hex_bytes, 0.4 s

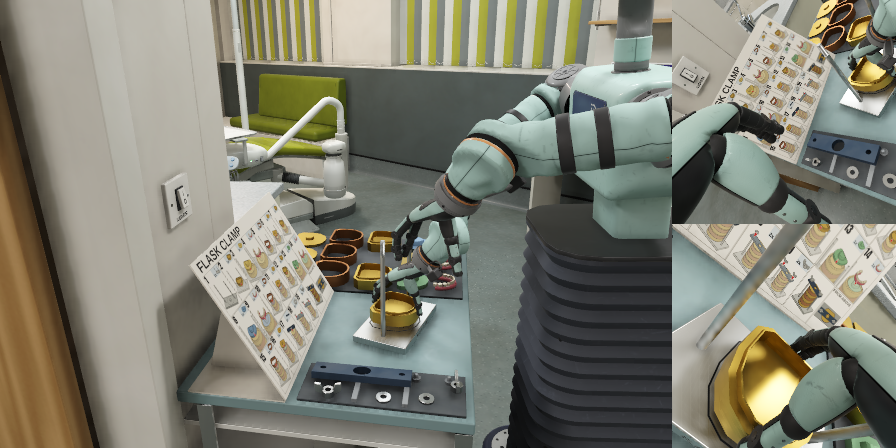R 117 584 1030, -3 100 -1, -88 -2 48, 81, tips 12 -8 104, 17 96 99, 4 96 102. L 127 337 729, 0 100 0, 71 0 -71, 81, tips 13 10 103, 18 -89 104, 3 -90 105. Base. Camera 1396, -1 35 94, 100 4 0

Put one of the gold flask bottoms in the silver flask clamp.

7FF80388D800800800106800800800800800800800800800800800800800800800000800800800800800800800800800800800800
